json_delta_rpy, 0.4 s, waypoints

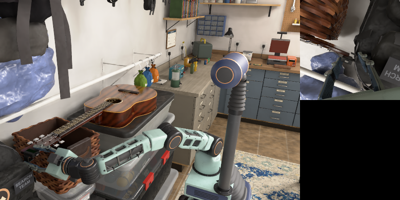R 598 588 1056, 99 -7 -12, -2 80 -60, 57. Camera -148 1193 1622, 37 -86 -35, -91 -41 3

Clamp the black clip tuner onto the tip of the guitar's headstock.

{"arm": {"position": {"x": -0.4, "y": -5.0, "z": 0.1}, "rotation": {"roll": 0.1, "pitch": 0.2, "yaw": 0.0}, "grip": 0.33}}
